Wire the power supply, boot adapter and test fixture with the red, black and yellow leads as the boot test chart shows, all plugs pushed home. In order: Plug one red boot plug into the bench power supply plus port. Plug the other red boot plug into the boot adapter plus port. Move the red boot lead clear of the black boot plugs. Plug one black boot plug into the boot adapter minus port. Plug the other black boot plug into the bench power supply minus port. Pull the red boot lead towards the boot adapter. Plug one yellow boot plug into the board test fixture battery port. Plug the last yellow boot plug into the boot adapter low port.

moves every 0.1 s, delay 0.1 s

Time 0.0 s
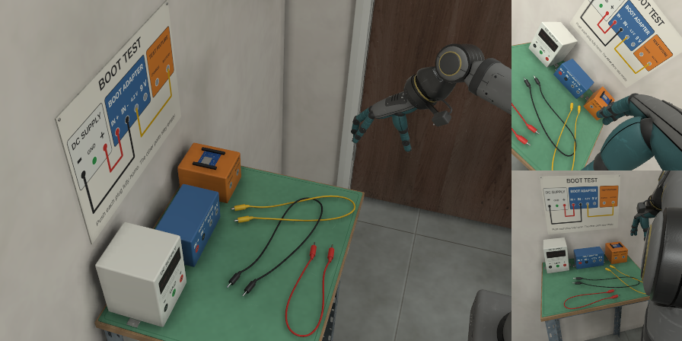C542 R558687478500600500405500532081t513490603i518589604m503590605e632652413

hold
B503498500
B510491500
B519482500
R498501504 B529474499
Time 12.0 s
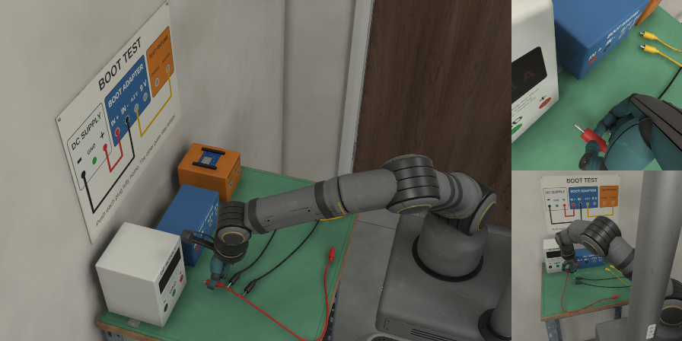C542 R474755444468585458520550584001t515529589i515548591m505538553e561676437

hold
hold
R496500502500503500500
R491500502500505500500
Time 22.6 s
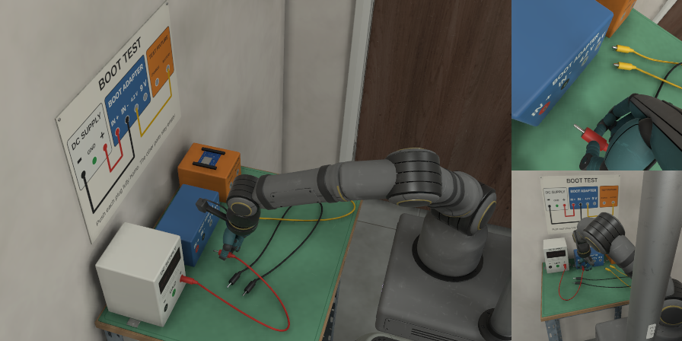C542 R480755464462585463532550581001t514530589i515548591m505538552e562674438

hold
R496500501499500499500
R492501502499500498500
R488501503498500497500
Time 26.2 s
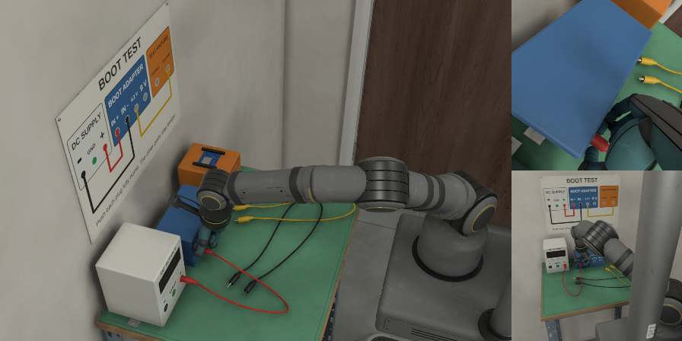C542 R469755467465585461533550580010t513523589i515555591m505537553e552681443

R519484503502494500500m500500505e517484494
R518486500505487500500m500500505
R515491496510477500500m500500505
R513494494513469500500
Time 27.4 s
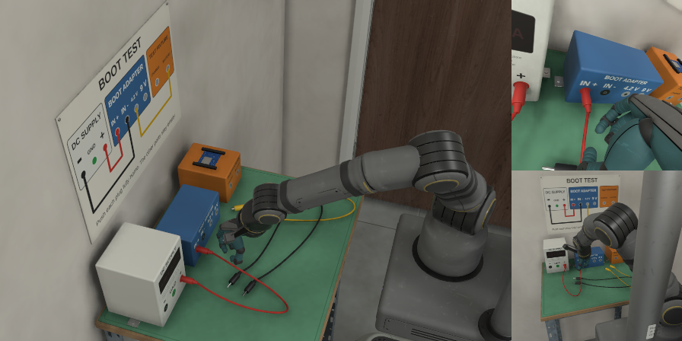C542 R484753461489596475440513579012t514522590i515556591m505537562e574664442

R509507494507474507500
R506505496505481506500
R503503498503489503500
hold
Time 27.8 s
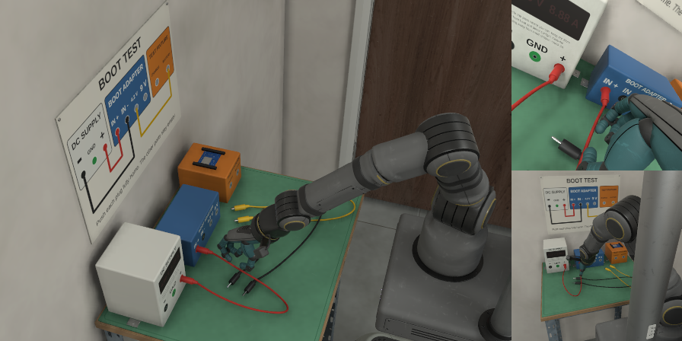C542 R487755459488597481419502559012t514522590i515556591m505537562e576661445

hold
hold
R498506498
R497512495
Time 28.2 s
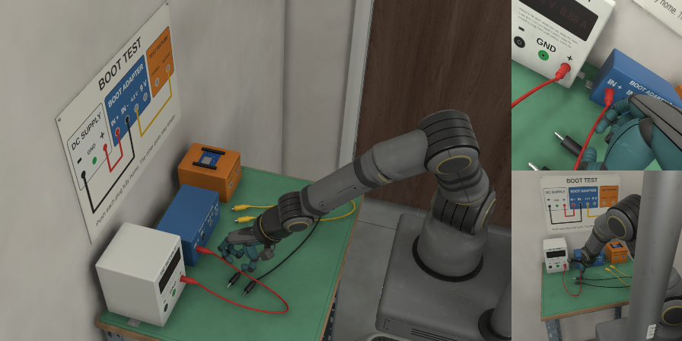C542 R487756458488598482417500555012t514522590i515557591m505537562e576661446

R496515494
R496515494t501502500i500498500
R498514497t500503500i500497499
R499513498t500501500i500498500
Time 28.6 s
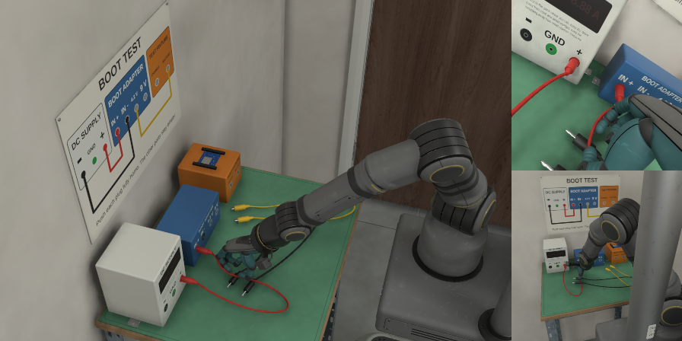C542 R486761456488598482417500555011t515523590i515556591m505537562e573663444

Rt500502500i500497499m500500499
Rt500505499i501494498m500500497
R500505500t501512495i502488494
Rt502519491i504482490m500500497
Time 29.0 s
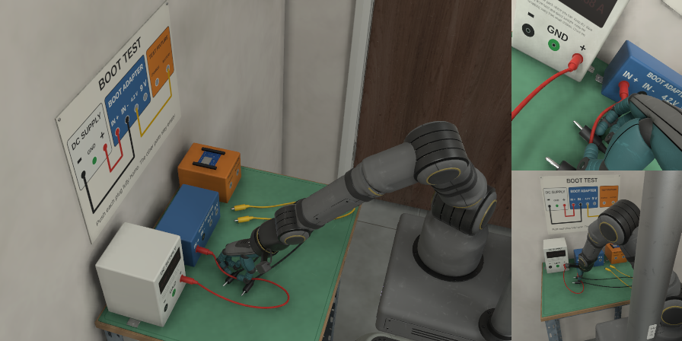C542 R485762456488597481417500555005t515527589i515552590m505537560e572664443

Rt503518490i504483490m500500497
Rt502515493i503485493
Rt501511495i501492497m500500497
Rt501512495i501491498
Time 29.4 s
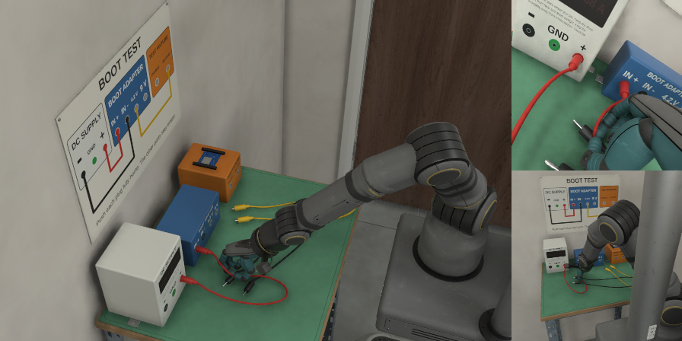C542 R486762456487597481417500555000t516533587i517545587m505537557e572665443

Rt501513494i501490497m500500498
R500505499
Rt501511495i500491497
Rt501509496i501493498
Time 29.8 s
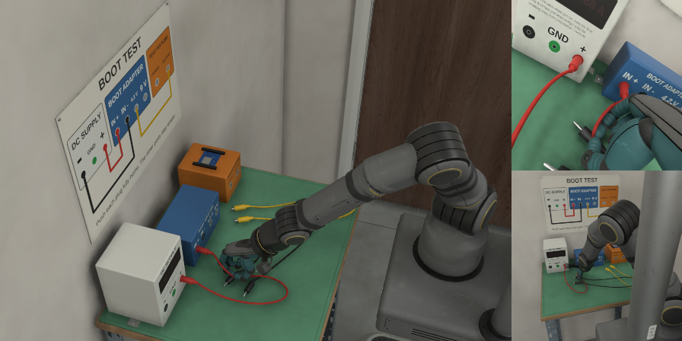C542 R485762456487597481417499555000t515533588i516545588m505537555e572664443

Rt501507497i501495499m500500501
Rt500499501i499502502m500500504
Rt499491503i498509503m500500505
Rt499489503i498512504m500500505
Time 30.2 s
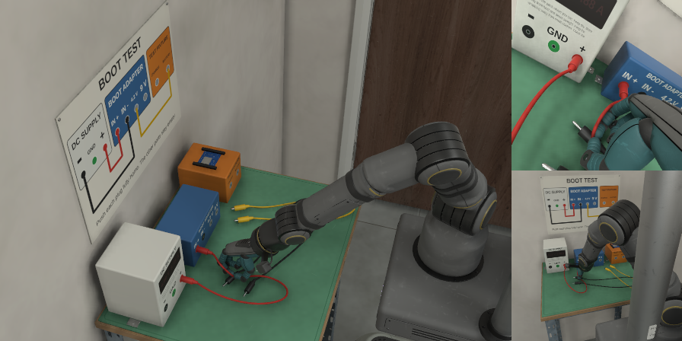C542 R485762456487597481417500555000t515532588i517545588m505537557e572664443

Rt498489503i497513505m500500504
Rt499494501i497513506
Rt500498500i497512506
Rt500500499i497511506
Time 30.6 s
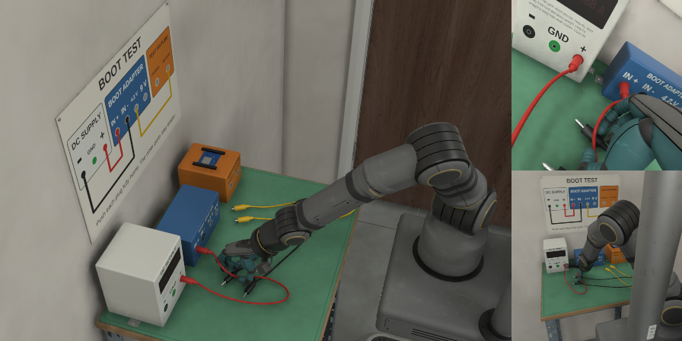C542 R485762456487597481417499555011t514521591i515554588m506537562e572665443

R502501502i497510506
R502492504t500503499i500499500
R503482507t500505498i501491496m500500498
R504480508t501506498i502490496m500500497
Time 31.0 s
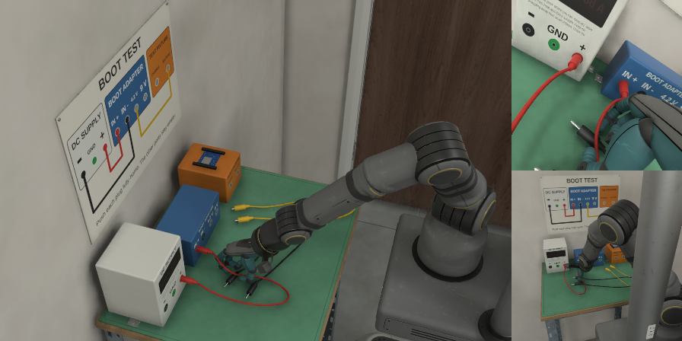C542 R486761456488598482417500555013t514523590i514561593m506537562e572664443

R503484507
R502491504t500503499i500497499m500500497
Rt499494502i499503502m500500503
Rt499492503
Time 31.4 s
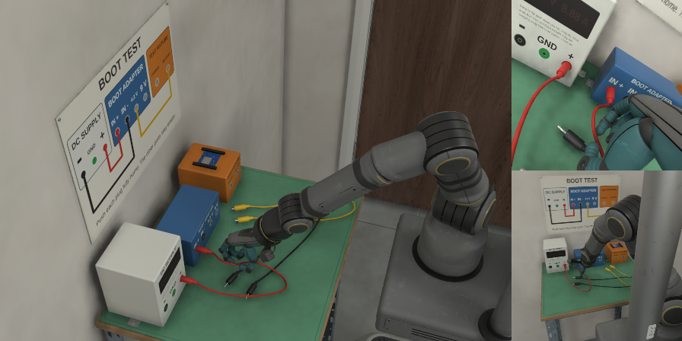C542 R487756458488597481417500555006t515526589i515553590m506537559e576661446

R500499501t499492502
Rt500496501
Rt501500500
Rt500502500
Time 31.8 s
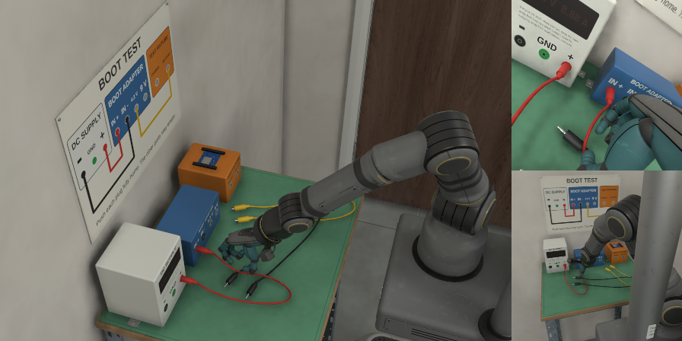C542 R487756458488598481417500555015t514519591i514556592m506537562e576661446

Rt500503499
R497504498500502500500
R494509496500503500500
R492513494500504500500
R493514495i500498500
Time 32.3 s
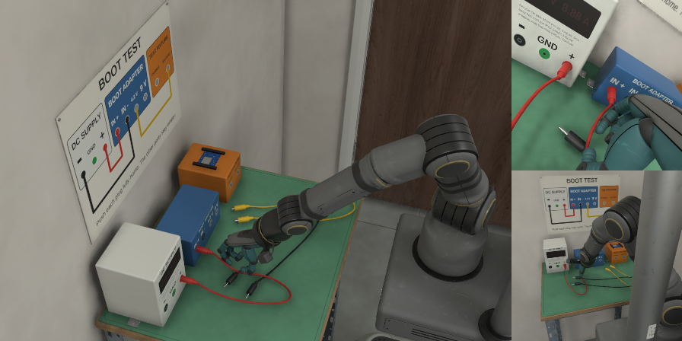C542 R486757458487598482418500557012t514522590i514556592m506537562e575662444

R495513496500502500500t500501499i500498499
R497512498t500500501i500499500
R498509500t500502500i500497499
Rt500506498i501493497m500500498
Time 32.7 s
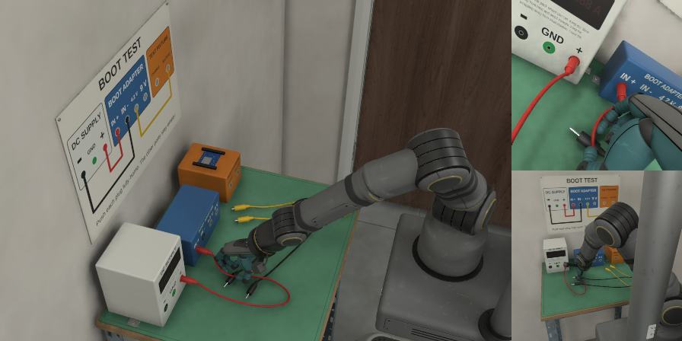C542 R484762456487598482420500559011t514523590i514556592m506537562e571666440

Rt500501500i500499500m499500500
Rt500503499i500497499m500500499
Rt501510496i501492496m500500498
Rt502518491i503484491m500500497
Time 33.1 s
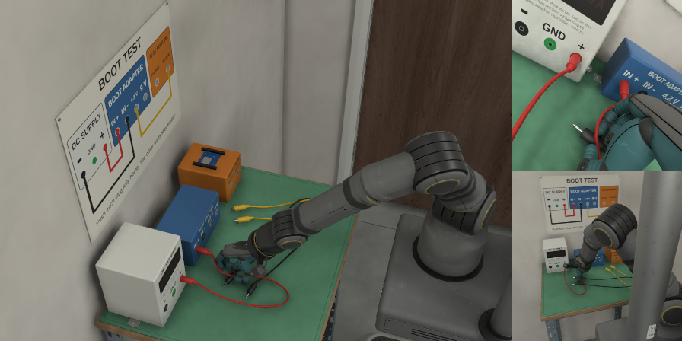C542 R484763456486598482420500559007t514526590i515553591m505537561e571667440

Rt503520489i504482489
Rt503520488m500500497
Ri503481488
R500501500t503521486i504480487m500500497
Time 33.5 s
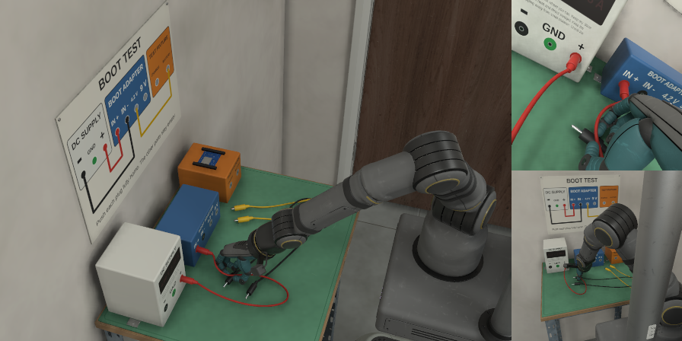C542 R484763456487598482419500559002t515529590i516550590m505537557e571666440

Rt503522486
Rt503522485i504479486m500500498
hold
Rt504523483m500501498
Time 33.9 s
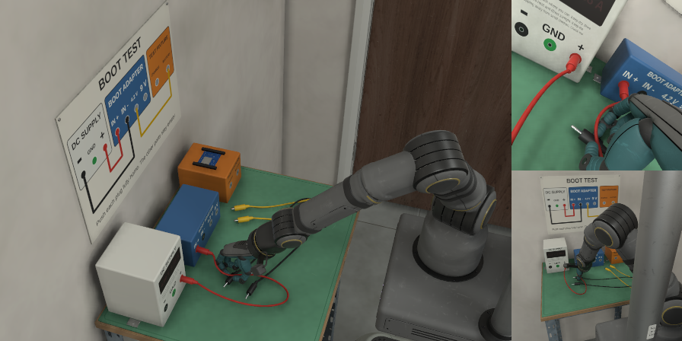C542 R484763456487598482419500559002t515529591i516550591m505537555e571666440

R500496500
R500489501
R500483503498503499500t504524483i505478485
R500482505497507498500
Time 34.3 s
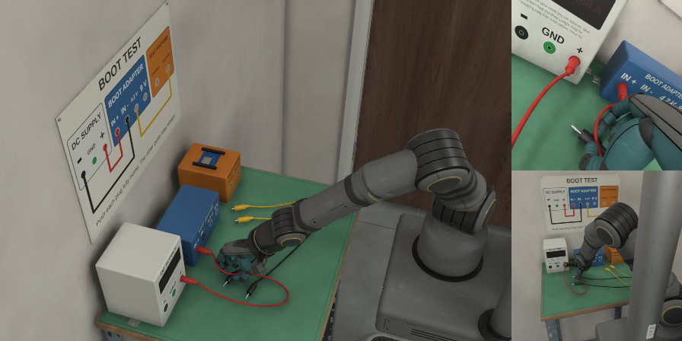C542 R484761456487598482420500559002t515529591i516549591m505538553e572666440

R500483508494515496500
R500484511492521494500t503526481i505478483
R501485514491527492500
R501486516490530491500
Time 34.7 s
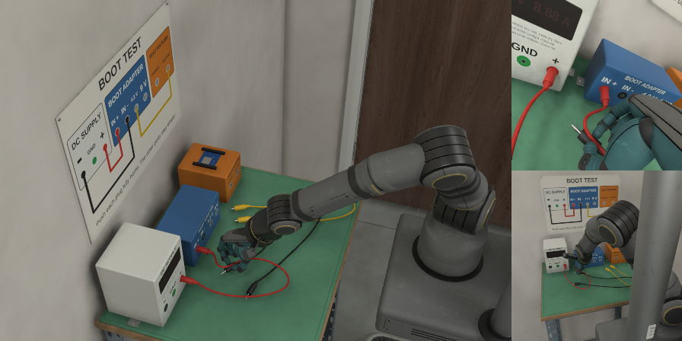C542 R484754459488596476436511576002t515529592i515549592m505538553e574665440

R502488516489531492500
R502491517488531493500
R502495518487531494500
R502499518486531496500
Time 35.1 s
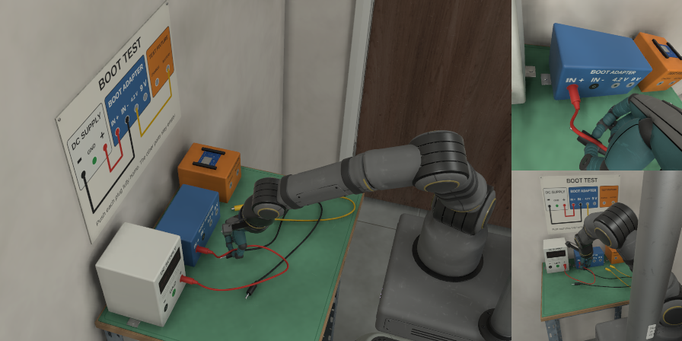C542 R485751465485593467471528591002t514529592i516549592m505538553e571666440

R503503517486531498500
R503506516486531499500
R502507514487528499500
R500507512489524499500
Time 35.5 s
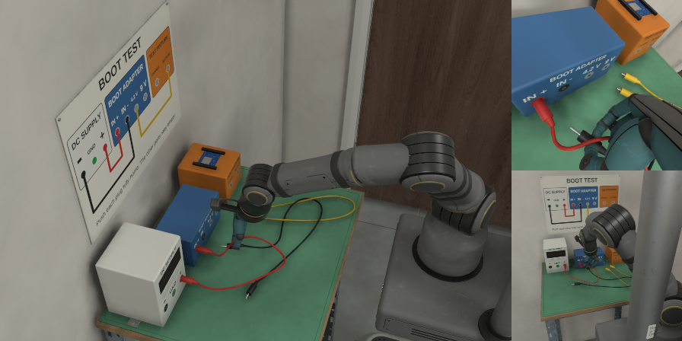C542 R486752470473587459506544590002t514529592i516549592m505538553e567668442

R496507511492516499500
R491508510496509499500
R491506508
hold
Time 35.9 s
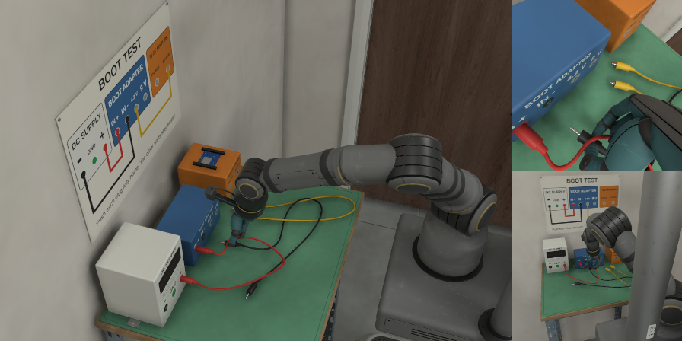C542 R484754473467585458520550584002t514529592i516549592m505538553e564670443

hold
hold
R496499501500503502500
R493498502500507502500
R490497502500510503500
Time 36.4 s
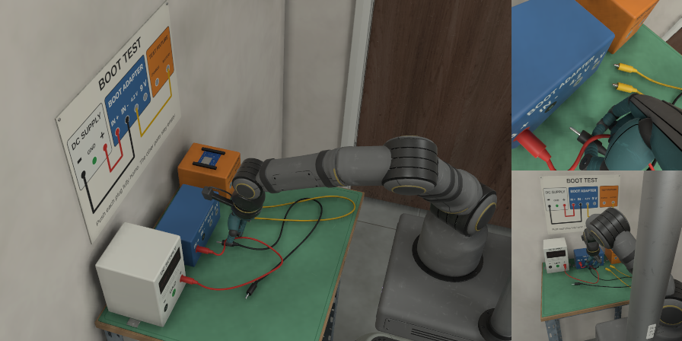C542 R482755473466584458521550584002t514529592i516549592m505538553e562671443

R490497502500510503500
R489498503
R489499504500503501500
R491500504
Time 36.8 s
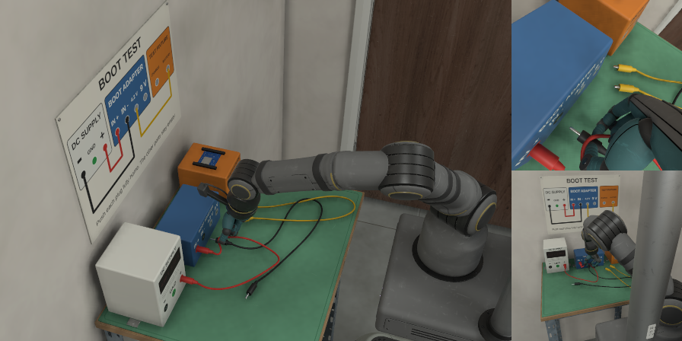C542 R478754474459583462528551581002t514529592i516549592m505538553e560674442

R493500503
R494499503
R493499503
R491500503
